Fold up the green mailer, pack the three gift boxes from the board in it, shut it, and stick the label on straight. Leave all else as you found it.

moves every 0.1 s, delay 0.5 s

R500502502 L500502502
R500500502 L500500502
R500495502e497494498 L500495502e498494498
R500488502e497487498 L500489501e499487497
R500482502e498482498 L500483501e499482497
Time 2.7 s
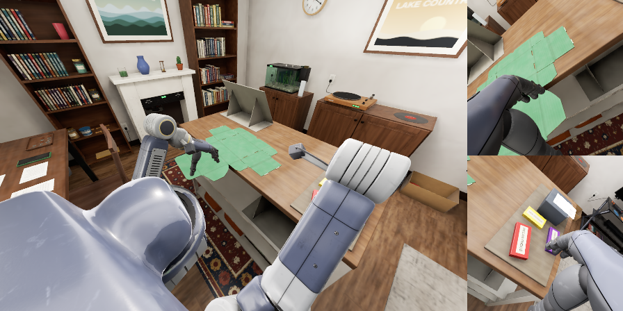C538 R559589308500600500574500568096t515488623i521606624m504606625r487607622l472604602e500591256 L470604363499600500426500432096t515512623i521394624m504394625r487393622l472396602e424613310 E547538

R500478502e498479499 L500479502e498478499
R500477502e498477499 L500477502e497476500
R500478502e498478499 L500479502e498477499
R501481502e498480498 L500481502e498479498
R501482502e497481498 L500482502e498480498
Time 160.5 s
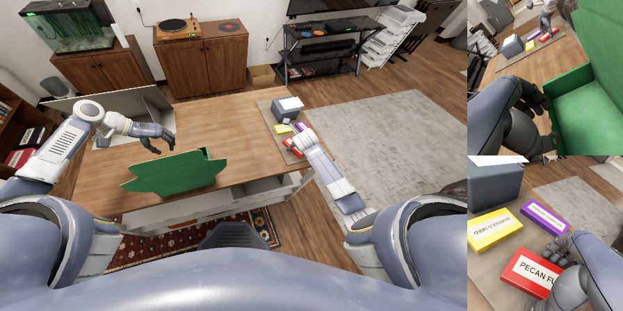C559 R572660358486597518579500561069t515505624i521589625m504589625r488589622l472590609e590620264 L430629331519597488408514464034t515477624i521429625m504429625r488428622l472426609e377588261 E500560

Rt500505500i500495500m500495500r500495500l500494500
Rt500505500i500495500m500495500r500495500l500494500
Ri500495500m500495500r500495500l500494500
Rt500499500i500501500m500495500r500495500l500494500
Rt499500500i500500499m500499500r500495500l500498500
Rt499506500i500498500r500497500l501501500
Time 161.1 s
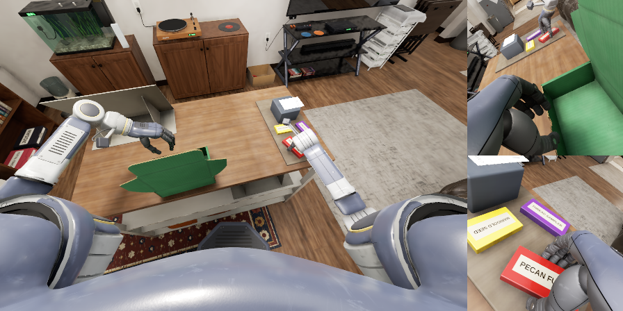C559 R572660358486597518579500561059t515510624i521583625m504584625r488584622l472583609e590620264 L430629331519597488408514464034t515477624i521429625m504429625r488428622l472426609e377588261 E500560

Rt500511499i500495499m500499499l501501500
Rt500514499i500494500m500498499
Rt500512499r500497499
Rt500512499i500493500m500496500l500499500
hold
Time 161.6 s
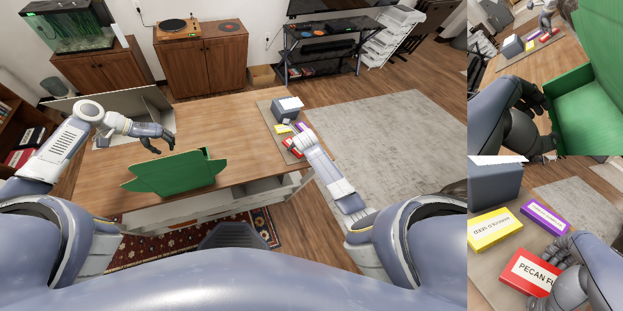C559 R572660358486597518579500561054t516511624i521580625m504579625r487577622l472576609e590620264 L430629331519597488408514464034t515477624i521429625m504429625r488428622l472426609e377588261 E500560

hold
Rl500499500
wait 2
R501491502
R500478502
R499468502
R496463501499499499500e509493502
R488464499499495499500e510492502
R479471497500490500500e508495498
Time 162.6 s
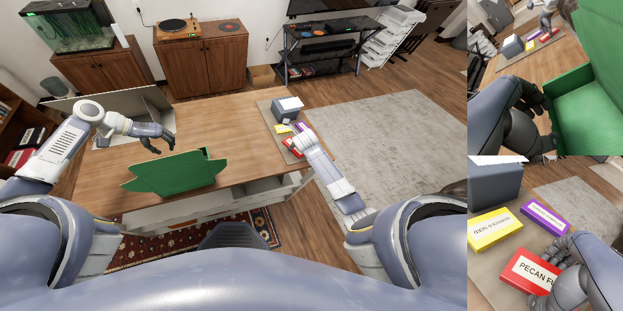C559 R572660358486597518579500561051t516513625i521579626m504578625r487577621l473576609e590620264 L430629331519597488408514464034t515477624i521429625m504429625r488428622l472426609e377588261 E500560

R468485494500482500500e505500490
R458496491500474500500e504502486
R454500490500470500500t499513498l500499500e505501486
R454501491499470501500e505499489
R454501491499470501500e506497494
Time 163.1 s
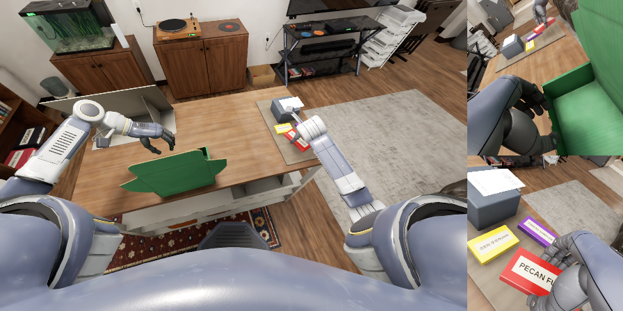C559 R569642357486597517577500564051t516513625i521579626m504578625r487577621l473576609e593616269 L430629331519597488408514464034t515477624i521429625m504429625r488428622l472426609e377588261 E500560

R453501490500470500500e506495499
R453501490500470500500e506494503
R454501491500470500500e505492508
R454501491500470501500e503491513
R453501490499470501500e501490518
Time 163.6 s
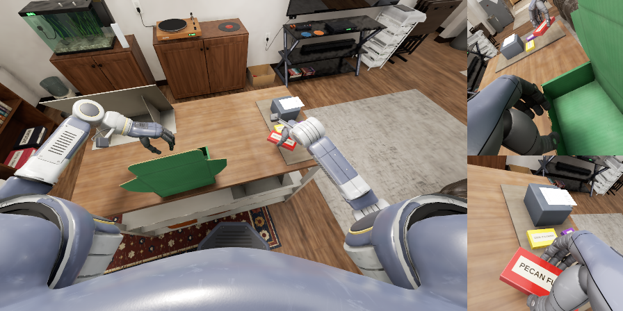C559 R547638351479597509540500592050t516513624i521579626m504578625r487577621l473576609e595615269 L430628331519597488408514464034t515477624i521429625m504429625r488428622l472426609e377588261 E500560

R453501490499471500500e498489523
R454501491500471500500
R454501491500470500500
R453501490500470500500
R453501490500470501500
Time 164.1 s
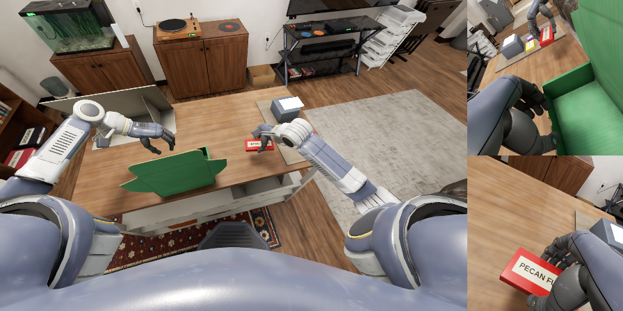C559 R521638344478597497483500599050t516513624i521579626m504578625r487577621l473576609e597610277 L430629331519597488408514464034t515477624i521429625m504429625r488428622l472426609e377588261 E500560

R453501490500470501500e475486531
R453501490500470500500e469485531
R453501490500471500500e463487528
R453501490500471500500
R453501490500470500500
